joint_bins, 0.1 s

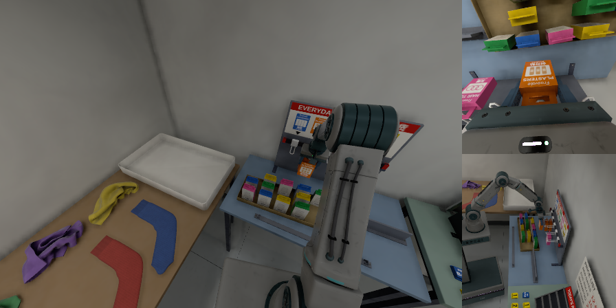R joints 4 36 -9 95 7 37 -2, 643 -105 222, 22 -5 -97, 24 97 0, 65. Torso joints 559. Base. Camera 6 166 817, 72 14 -68, 20 -98 0

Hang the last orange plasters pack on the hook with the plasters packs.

128 128 128 128 128 128 128 142 128 128 128 128
